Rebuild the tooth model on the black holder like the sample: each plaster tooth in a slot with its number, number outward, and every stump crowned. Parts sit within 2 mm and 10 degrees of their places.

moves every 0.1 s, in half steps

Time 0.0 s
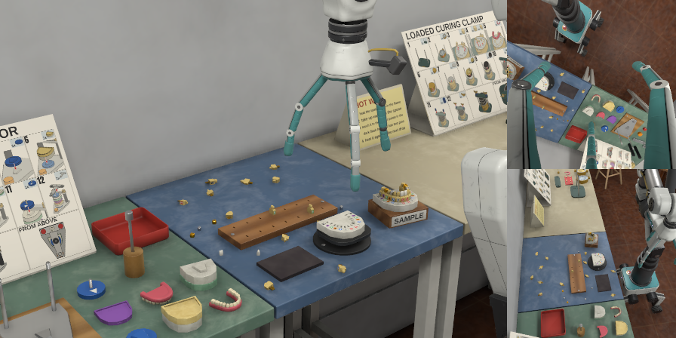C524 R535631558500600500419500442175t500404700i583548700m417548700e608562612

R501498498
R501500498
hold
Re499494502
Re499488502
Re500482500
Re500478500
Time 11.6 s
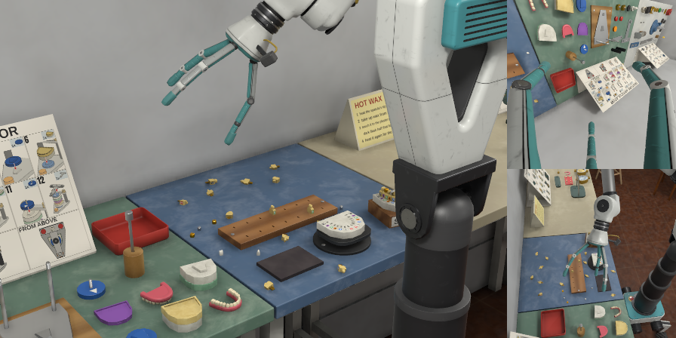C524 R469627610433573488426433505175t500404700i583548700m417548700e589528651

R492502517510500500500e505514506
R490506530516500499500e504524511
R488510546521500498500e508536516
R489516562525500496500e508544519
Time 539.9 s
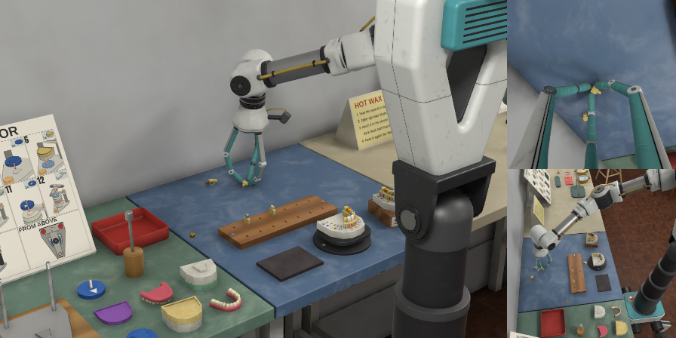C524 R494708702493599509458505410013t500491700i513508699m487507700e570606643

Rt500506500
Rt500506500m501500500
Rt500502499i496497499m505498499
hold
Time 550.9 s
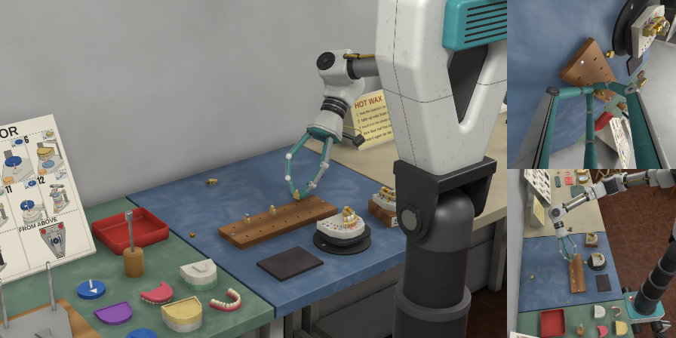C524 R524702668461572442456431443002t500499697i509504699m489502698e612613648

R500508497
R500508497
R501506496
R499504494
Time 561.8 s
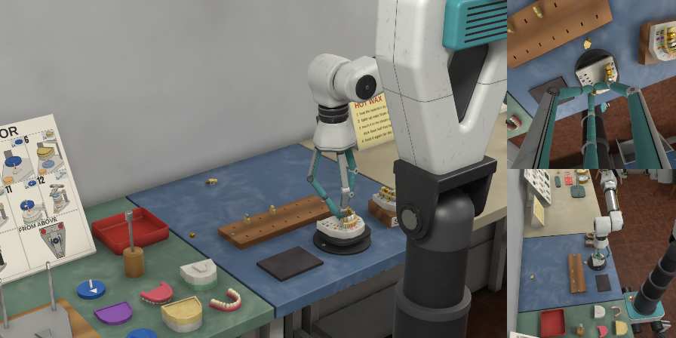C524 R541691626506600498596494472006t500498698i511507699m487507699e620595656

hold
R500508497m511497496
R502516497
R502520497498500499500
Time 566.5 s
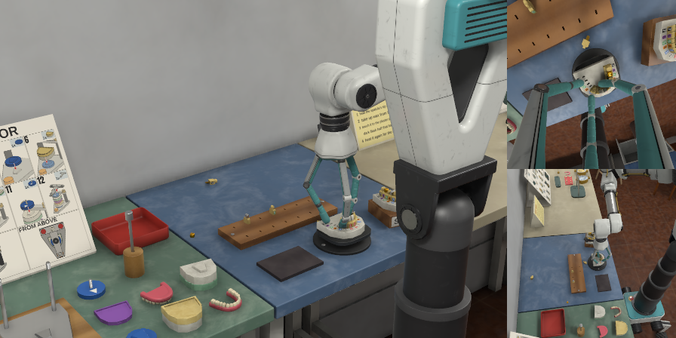C524 R542695626506600497596493472032t500476701i520511699m483510700e621597655

R487456500503518500500t500504499i498499500
R475464506503538500500
R455478514506564499500
R437490521506586499500
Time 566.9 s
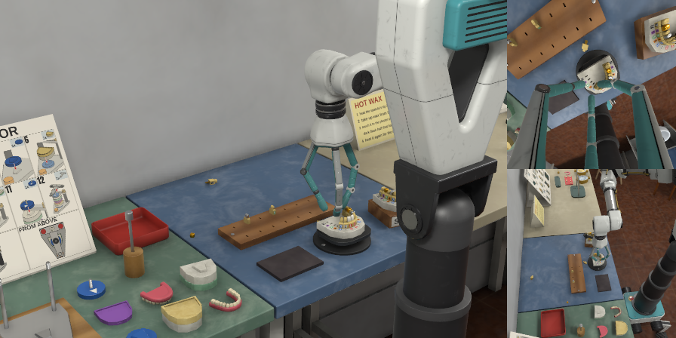C524 R539689627506600498589494455028t500479700i518510699m483510700e619595656

R425500527507602500500e452520497
R418504529507608500500
R416508529506610502500
R413510530508612503500
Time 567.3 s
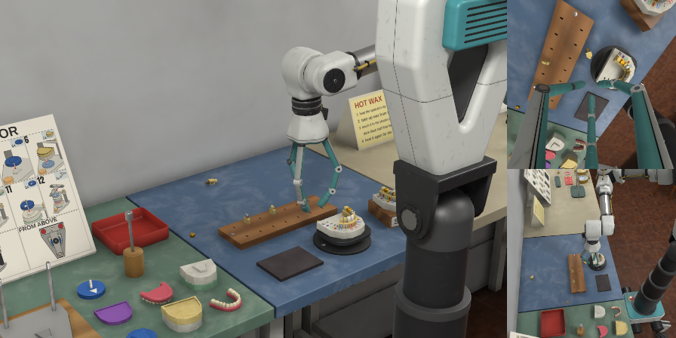C524 R526689633505600498549496413028t500480700i518510699m483510700e610599655

R413512530508612503500
R414514531506612502500
R414516531506612502500
R414516531505612504500
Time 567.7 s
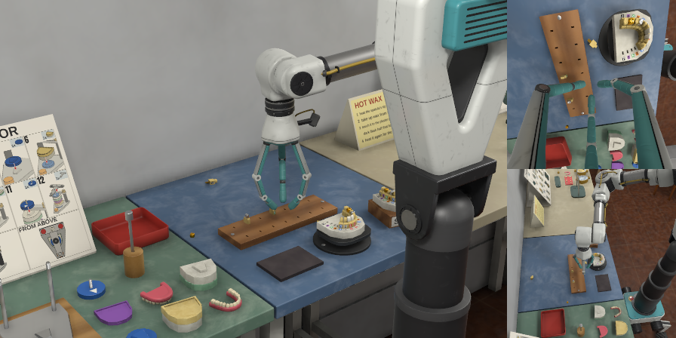C524 R512692639503600499487499401028t500480700i518510699m483510700e599605652

R417518528505610504500e439530475
R422520527505606504500
R436524522503592502500
R452528514503572502500
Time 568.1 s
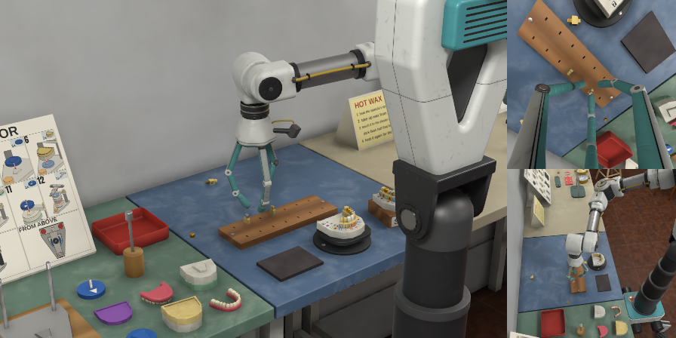C524 R499695644501600499433500426028t500480700i518510699m483510700e589610647

R471520508502544501500
R488510503502522501500
hold
hold
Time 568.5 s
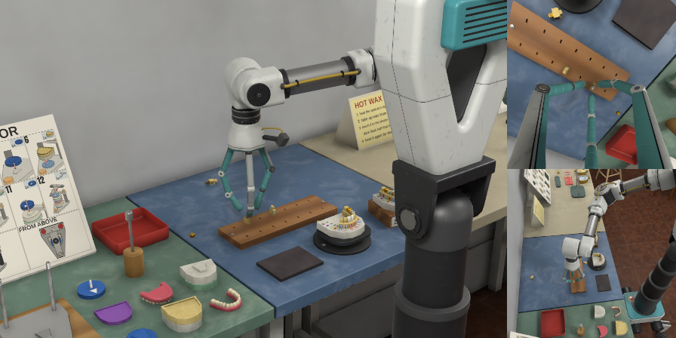C524 R495698645501600500420500440028t500480700i518510699m483510700e586613645

R500498497
hold
hold
R500510497
R501520496
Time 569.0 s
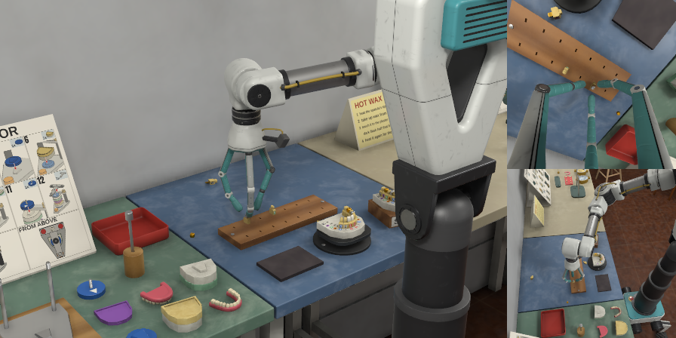C524 R495699645500600500420500440028t500480700i518510699m483510700e586613645

R501528496
R500524497
R500520497
R500514497
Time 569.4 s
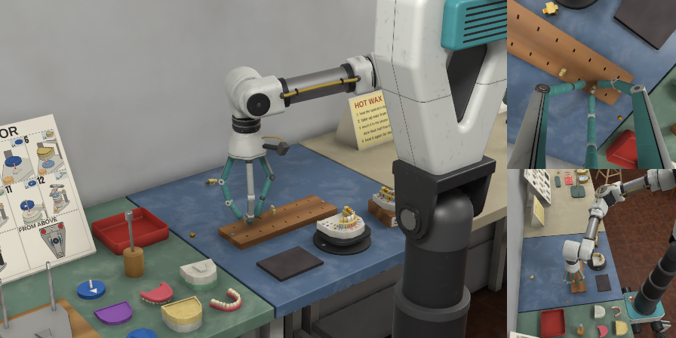C524 R495703645501600500420500440028t500480700i518510699m483510700e585615644

hold
hold
hold
Rt500504499i498499500m503498499
Rt500506499i496498500m505497499
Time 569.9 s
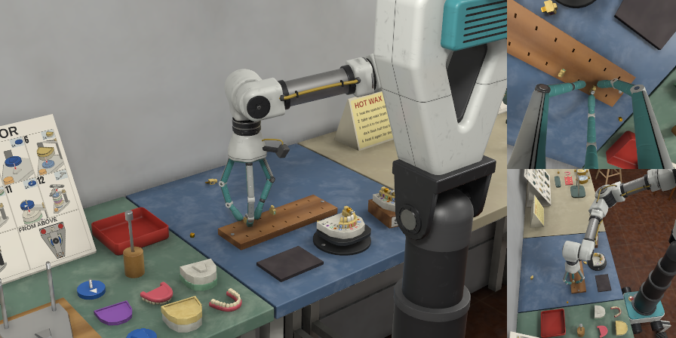C524 R495704645500600500420500440026t500481700i517510699m483509700e585615644

Rt500506500i496498500m505497500
Rt500504500i496498500
Rt500505500i496498500m504498500
Rt500505500i496497500m500501500
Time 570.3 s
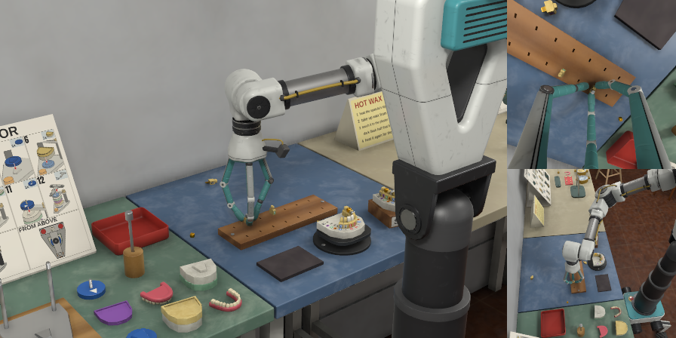C524 R495704645500600500420500440015t500488699i513508700m487507700e585615644

Rt500505500i500500499m500501500
Rt500505500i500500499
Rt500505500
Rt500501500i499499500m503498499
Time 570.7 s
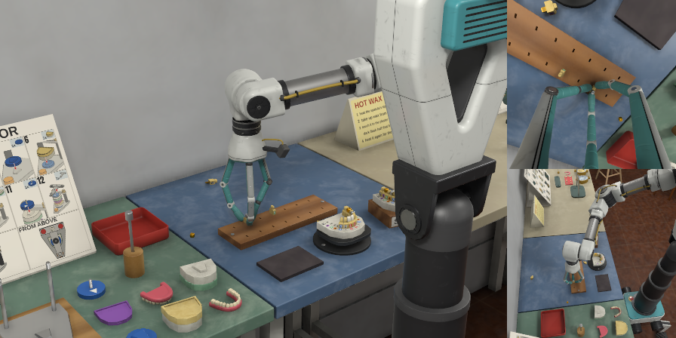C524 R495704645500600500420500440011t500495700i513507699m487508700e585615644

Rt500503498i493496498m508495497
Rt500506496i489494496m512493495
Rt500507497m511495496
Rt500505498
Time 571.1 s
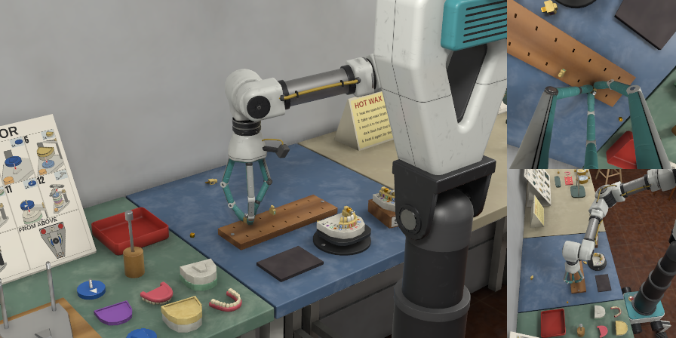C524 R495704645500600500420500440006t500497698i512505699m488505699e585615644

Ri490497497
hold
hold
R500494497m511497497
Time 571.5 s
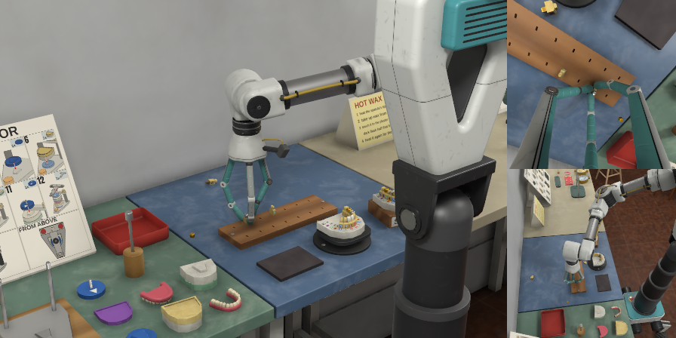C524 R495704645500600500420500440006t500497698i512505699m488505699e585615644

R500490497
R500480497
R501474498500498500500t500503499i489497496
R509468494500486500500
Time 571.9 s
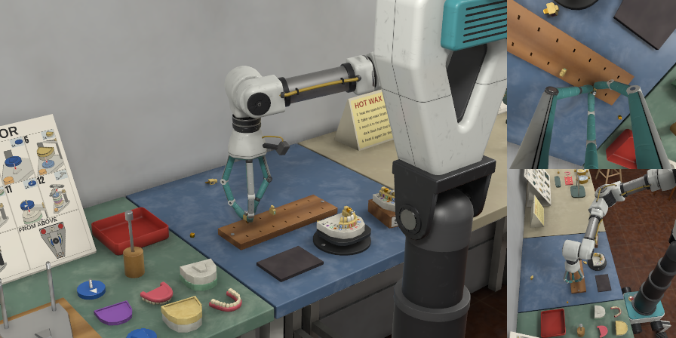C524 R495702645500600500420500440006t500498697i512505699m488506699e586614644

R520466490500470500500m512497496
R539464481498446499500
R555466476498426499500
R569470471497412498500t500500501i490498497m511497496e559464531
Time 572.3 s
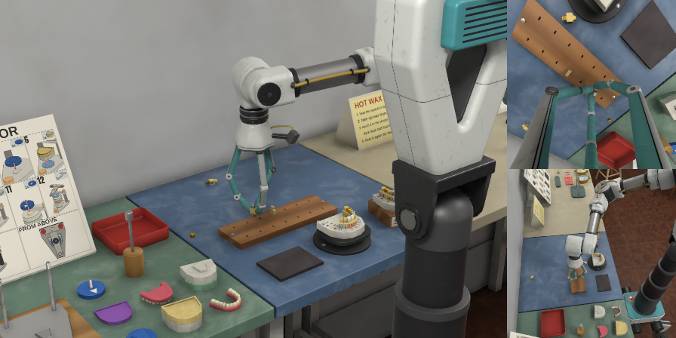C524 R500697643500600500437500422006t500498697i511505698m488506699e591611648

R578474469497404498500t500498501i492499498m509498497e563462532
R582476467497402498500e566462529
R585478466497400498500t500501500i491499497
R585478466495400496500t500503499i493498498m508496498
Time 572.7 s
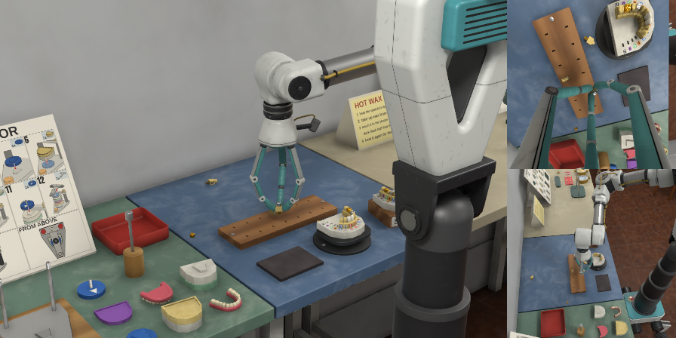C524 R513693638502600499488499401007t500496698i512505699m488506699e602605652

R582478467494400498500
R583480465494400498500i492497498m509497497
R581482465494400498500i491497497
R580486467494402498500t500503499m510497497
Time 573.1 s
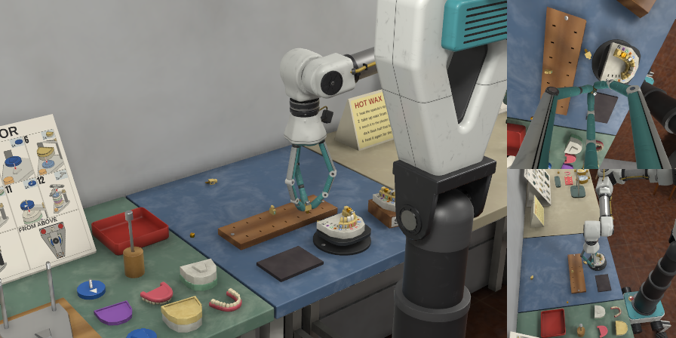C524 R527690633503600498544497410006t500497698i512505699m488505699e612600655

R574492468494406498500
R561500475496420499500m510497496
R544510481496438499500i490497497m511496496
R525510486496462499500t500502499i491498497m509498497
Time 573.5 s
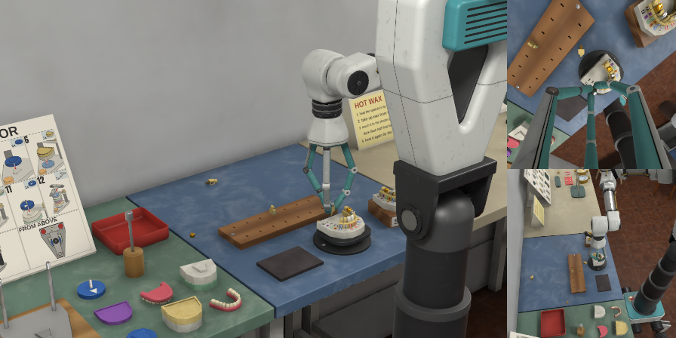C524 R537689629505600497578495437006t500497698i512505699m489505699e620597655

hold
hold
hold
hold
hold
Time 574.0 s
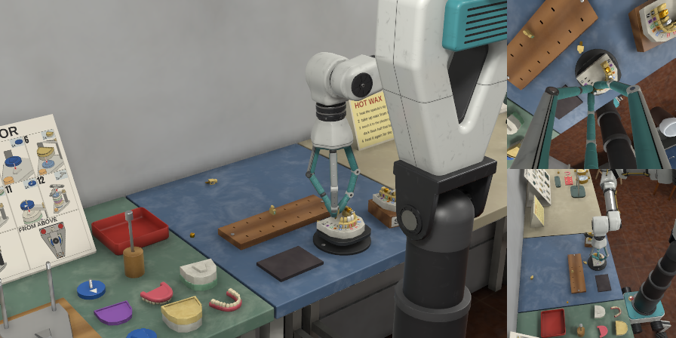C524 R540691627505600496585494447006t500497698i512505699m489505699e621596655

Rm510498497
hold
hold
R501508498498498496500
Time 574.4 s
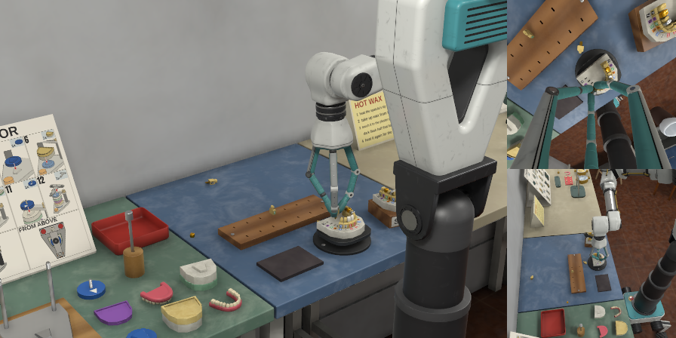C524 R540691627505600496585493447006t500497698i512505699m489506699e621596655

R501516498498498493500i490498497
R501520498498498493500
R501516498498500496500
R502510497
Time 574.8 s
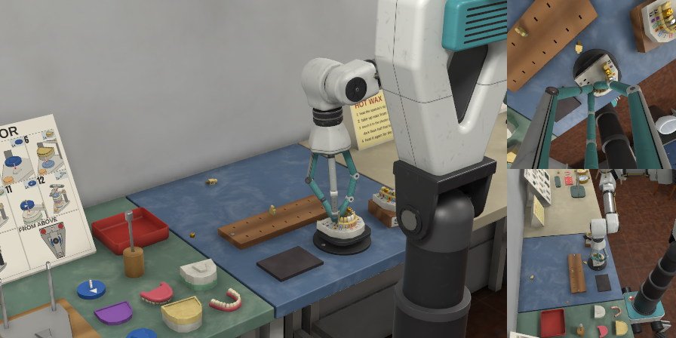C524 R540694628509599495585490448006t500497698i512505699m489506699e619598655

R504506495
R504504495
hold
R502502497t500501500
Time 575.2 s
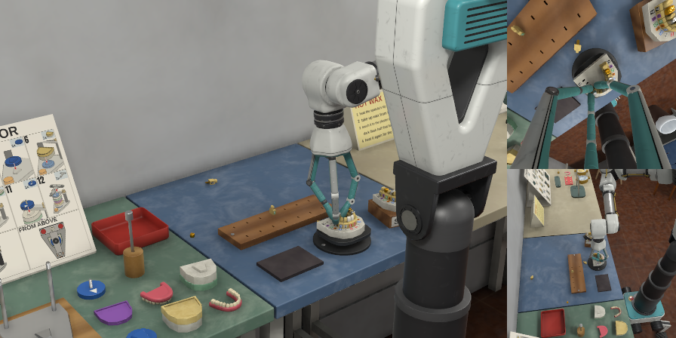C524 R541695627509599494585490448006t500497698i512505699m489506699e619598655

R500502497
R500502497
R500502497t500502499i489498496m511498496
Rt500503499m512497496
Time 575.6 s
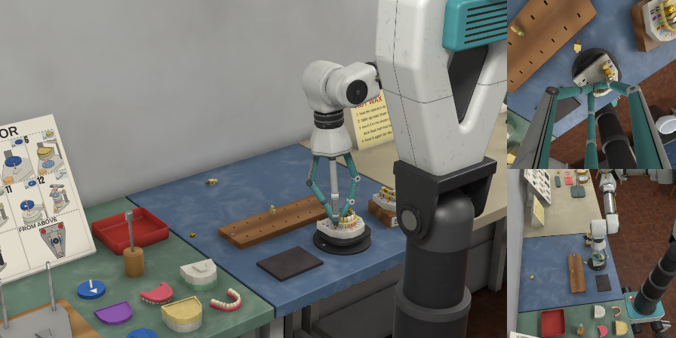C524 R541695627509599494585490448006t500497698i512505698m489506699e619598655

hold
Ri489498497
hold
hold
R501498498e502494501
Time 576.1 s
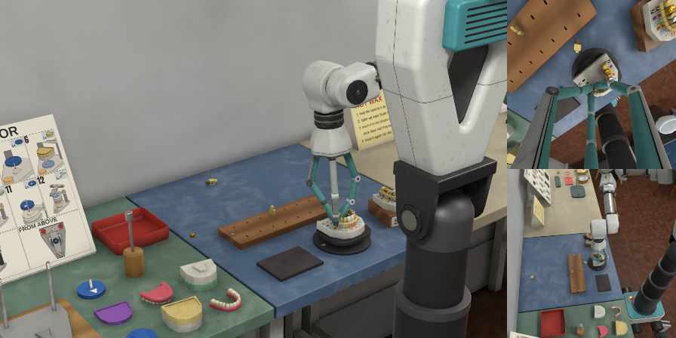C524 R541695627509599494585490448006t500498698i512505698m489506699e619598655

R501494498e503490502
hold
R501496498t500502499i488498496
R501500498
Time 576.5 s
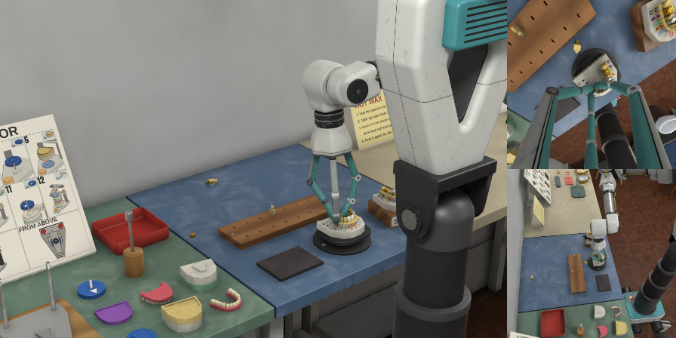C524 R541695627509599494585490448006t500498698i512505698m489506699e619597655

hold
R500502497i489498497
R500502497
hold
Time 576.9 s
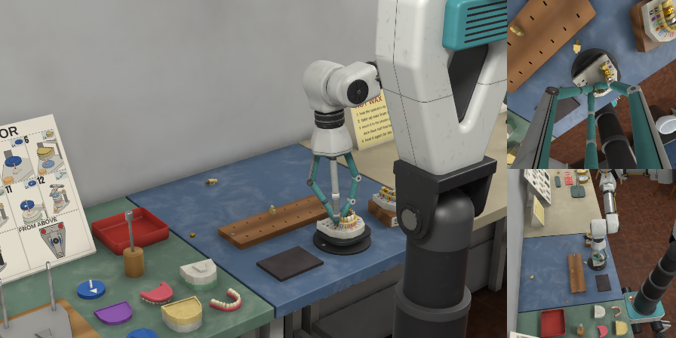C524 R541695627509599494585490448006t500498698i512505698m489506699e619597655

R500502497m512498496
hold
hold
hold
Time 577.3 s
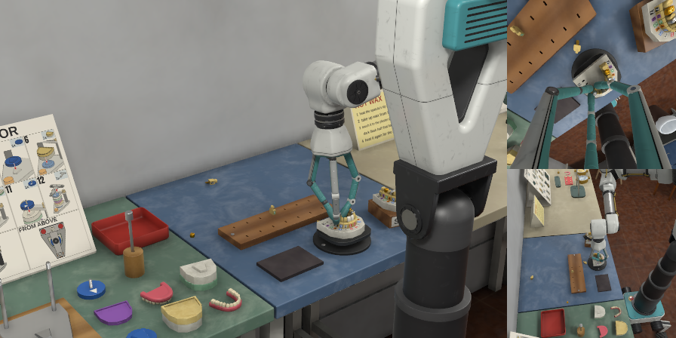C524 R541695627509599494585490448006t500498698i512505698m489506699e619597655

R500498497
R500494497
R501494496t500501500
hold
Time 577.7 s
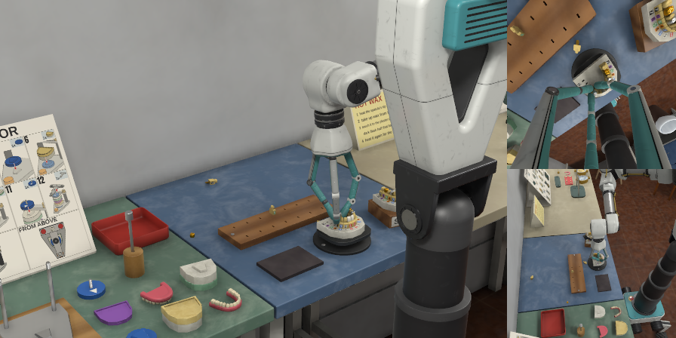C524 R541695627509599494585490448006t500498698i512505699m489506699e619597655

R501498496i488497496
R501502496
hold
R501502496
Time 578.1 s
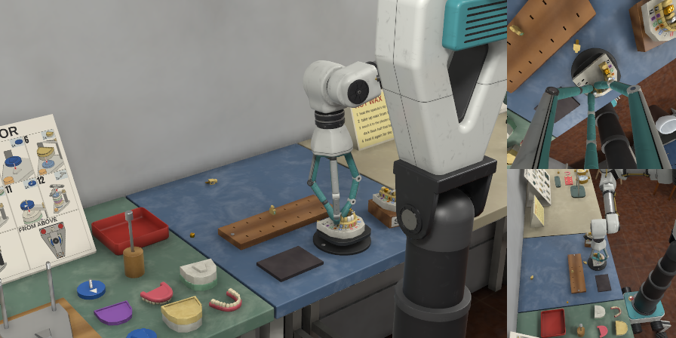C524 R541695627509599494585490448006t500497698i512505698m489506699e619597655

R500502497
Ri488498497
hold
hold
hold
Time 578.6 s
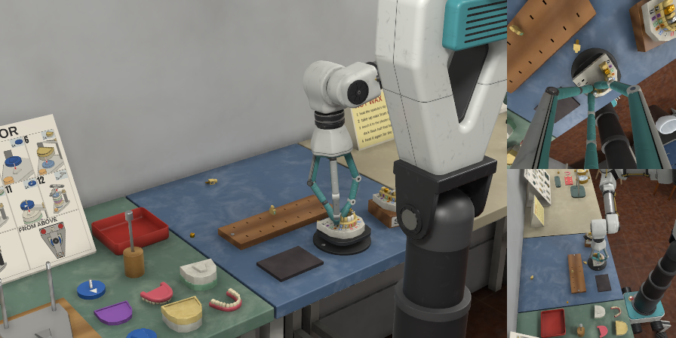C524 R541695627509599494585490448006t500497698i512505699m489506699e619597655

R501498496
R500494497
R498494496
Rt501500500i490499497m510498497
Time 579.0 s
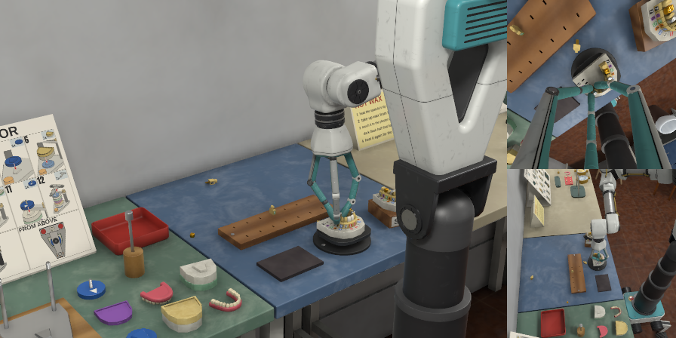C524 R541695627509599494585490448006t500497698i512505699m489506699e619597655

R496498495t500499500i491500497m508499497
R497500498i491499497
R498502499t500502499i493498498m507497498
R500502497
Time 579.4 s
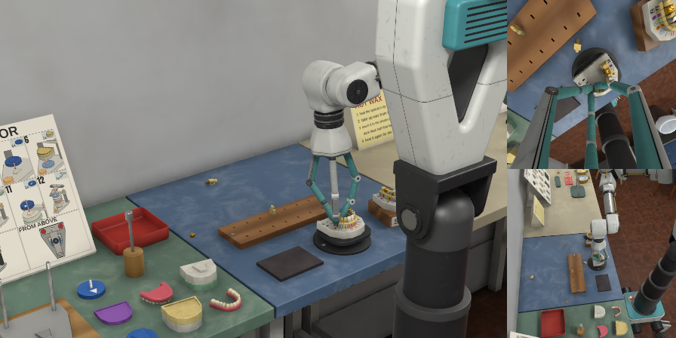C524 R541695627509599494585490448007t500497698i512505699m488506699e619597655

R500502497
hold
hold
hold
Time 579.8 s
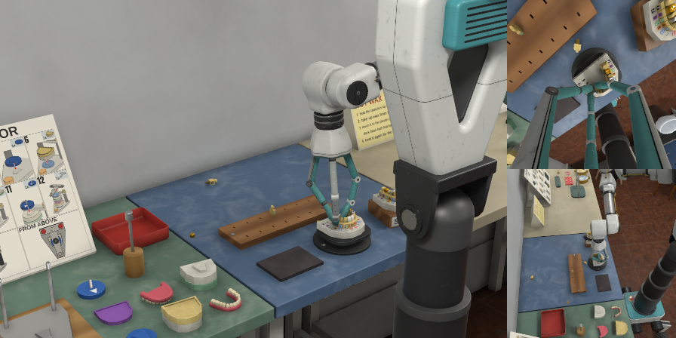C524 R541695627509599494585490448007t500497698i512505699m488505699e619598655

hold
R500500497
hold
R500504497
R500504497
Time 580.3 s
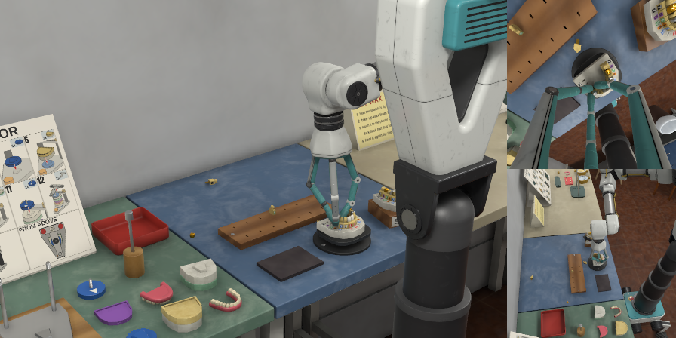C524 R541696627509599494585490448007t500497698i512505699m488505699e619598655

R500506497m508498498
R500504497
R500504497
hold
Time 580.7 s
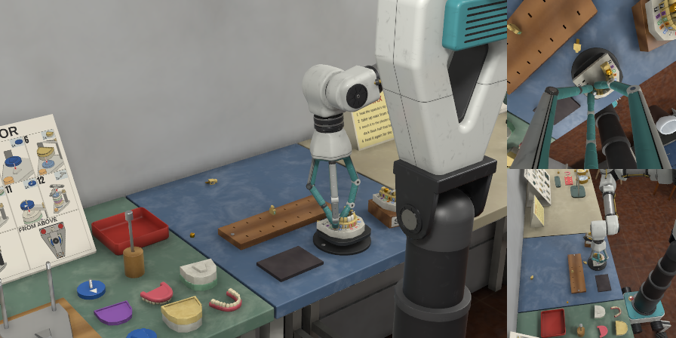C524 R541697627509599494585490448007t500497698i512505699m488505699e619598655

hold
hold
Ri495499499m506499498
Rt500501500i498499500m502500500
Rt500499500i501500500m499500500
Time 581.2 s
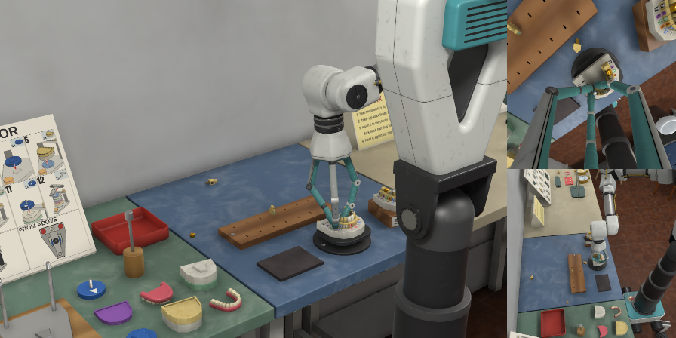C524 R541697627509599494585490448007t500497698i513505699m488505699e619599654

Rt500498500i501501500m499501500
Rt500498500i501501500m498501500
Rt500497500i502502500m498502500
Rt500492500i505503500m495503500
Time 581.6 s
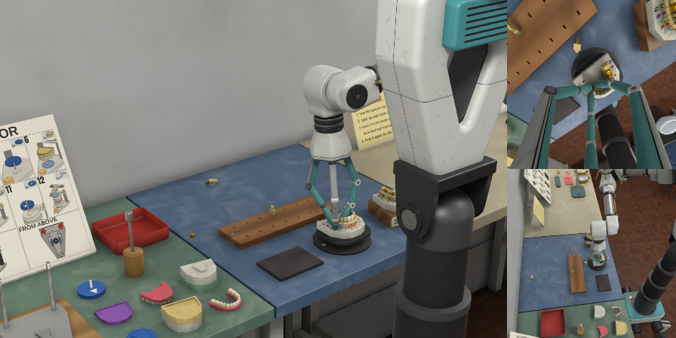C524 R541697627509599494585490448012t500494698i515506699m486506699e619598654

Rt500488501i505504500m494504500
Rt500489501i503503500m496503500
Rt500491502i499501500m500501500
Rt500492502m502500500
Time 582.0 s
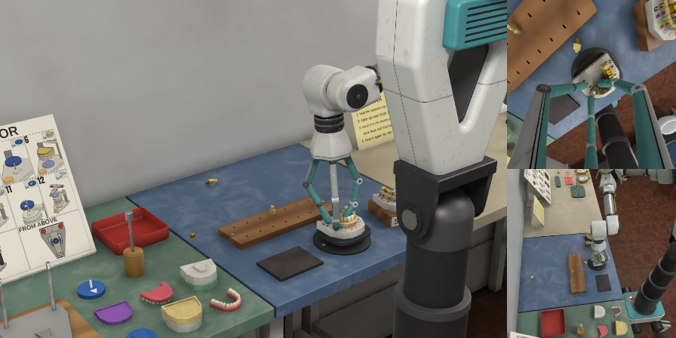C524 R541697627509599494585490448026t500484698i518510699m481510699e619598655

Rt500492502
Rt500492502
hold
Rt500493502
Rt500493502
Rt500492502
R498496499
R498488499
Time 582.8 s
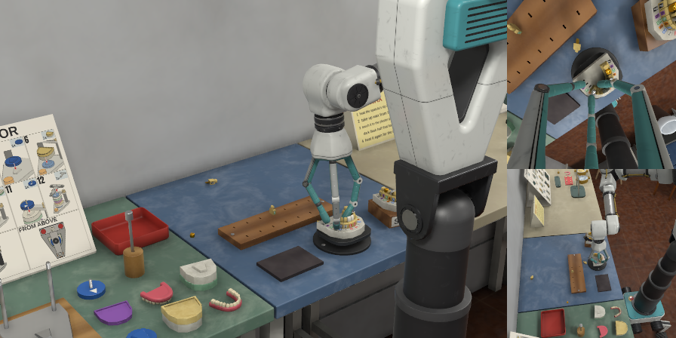C524 R541696627508599494585490448029t500478700i517510699m483510699e619598655

R498474499
R500460497t500499500
R494454501502504501500t500505499
R486458509503514500500t500506499
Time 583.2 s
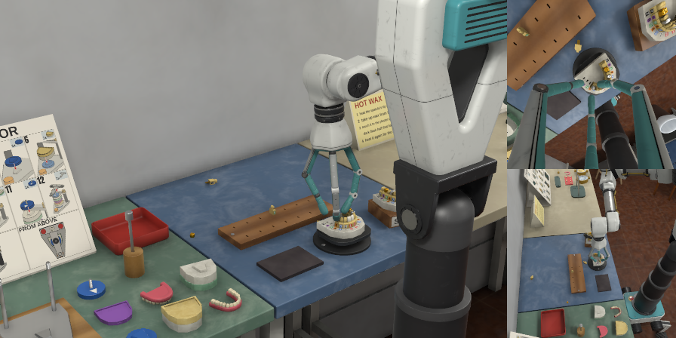C524 R540692627508600495585490448030t500476700i517510699m483510699e619596655

R468472523504528501500
R446486539506542502500
R429500555506554502500
R418510563508562503500
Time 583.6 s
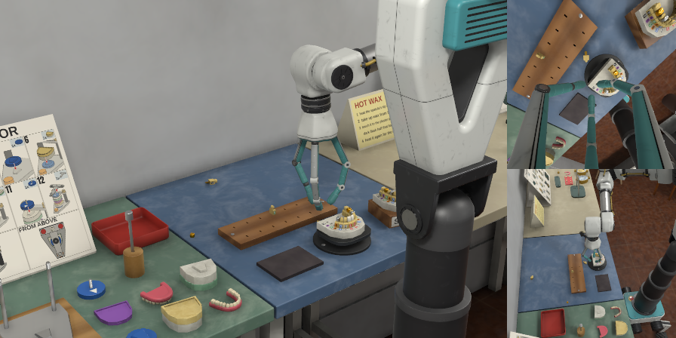C524 R532689635506600496569493428027t500480700i517510699m483510699e615596656

R410516570508568503500
R407520571509570504500
R409522569508568506500e439518492
R415526564508566506500
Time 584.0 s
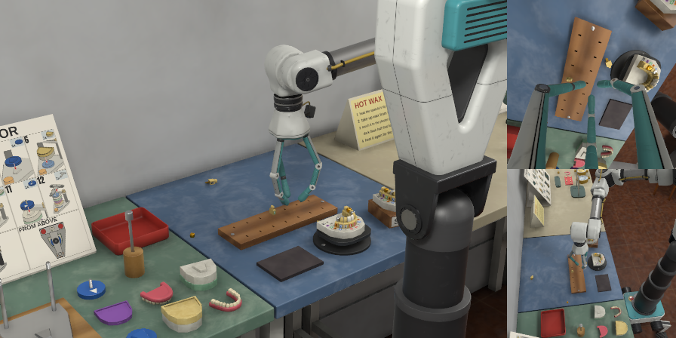C524 R517693647503600498536497407027t500480700i517510699m483510699e605599655

R429528555505556506500
R449530539504544505500
R468526523505528504500
R484516511
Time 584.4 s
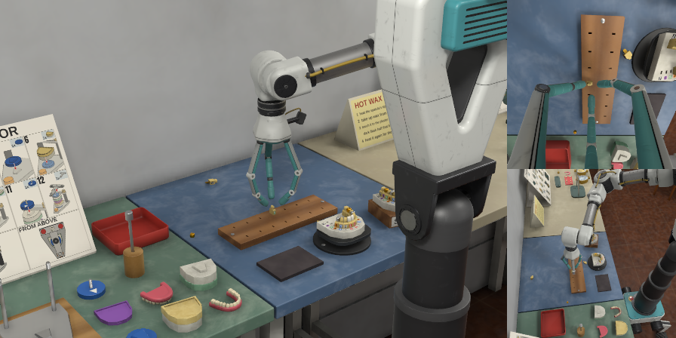C524 R508698654501600499513499401027t500480700i517510699m483510699e597602653

hold
R498500499502502501500
hold
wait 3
R500510497
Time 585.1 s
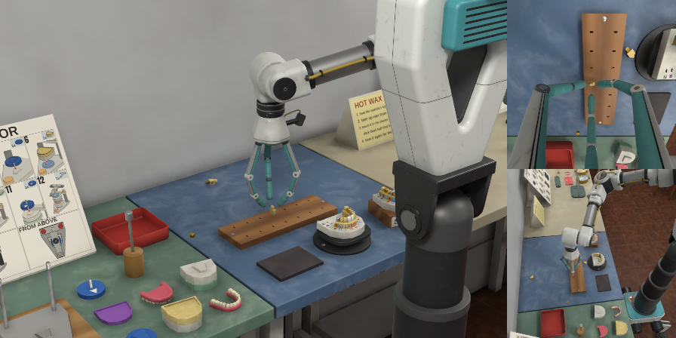C524 R508698654500600500511500401027t500480700i517510699m483510699e597603653

R500522497
R500528497
R500526497
R500520497
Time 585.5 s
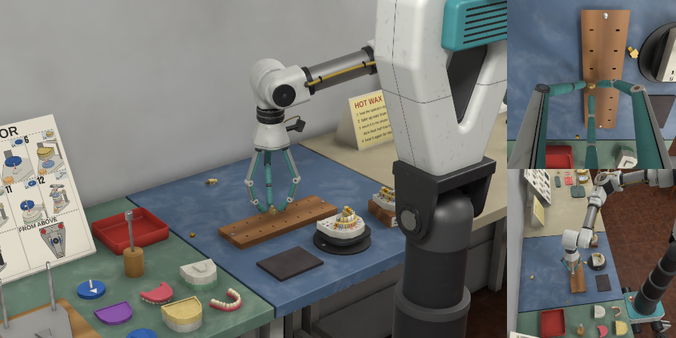C524 R508702654500600500511500401027t500480700i517510699m483510699e596605652

R500514497
hold
hold
hold
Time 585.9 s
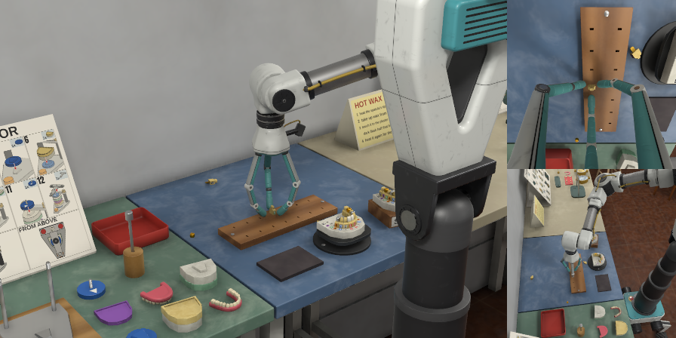C524 R508704654500600500511500401027t500480700i517510699m483510699e596606651

Rt500506500i496498500m504498500
hold
Rt500506500i496498500m504498500
Rt500506500i496498500m504498500
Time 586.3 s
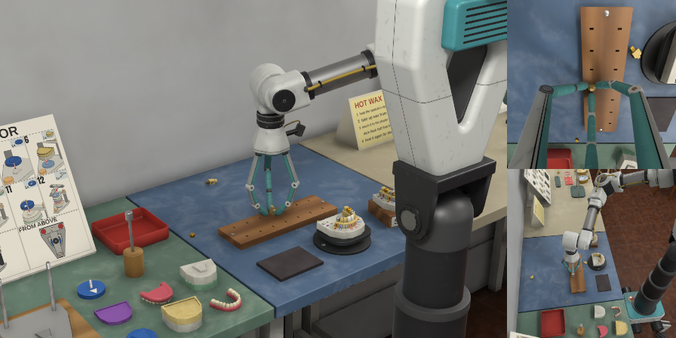C524 R507704654500600500511500401017t500486700i514508699m487508699e596606651

Rt500501500i496498500m504498500
Ri501500500m504498500
Rm504497500
Rm504497500
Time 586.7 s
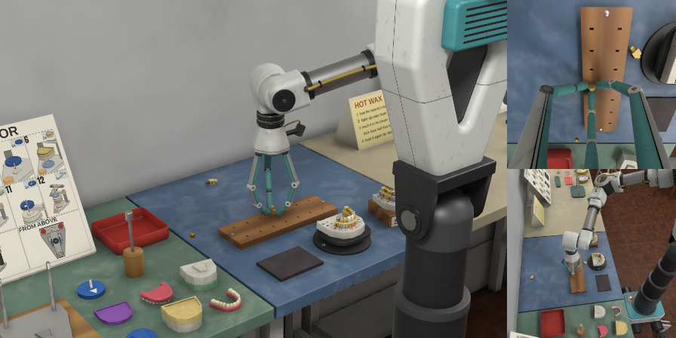C524 R507704654500600500511500401013t500486700i514508700m492504699e596606651

Rm504497500
Rm504498500
Rt500504499i497498499m502499499
Rt500508497i492495497m506497497
